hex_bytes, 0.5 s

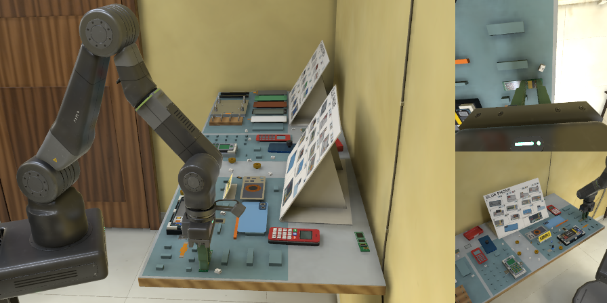R -85 697 978, 0 100 0, -11 0 -99, 21. Base. Camera 712, -2 39 92, 100 4 0

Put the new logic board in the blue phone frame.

7FB80178A800800800D65800800800
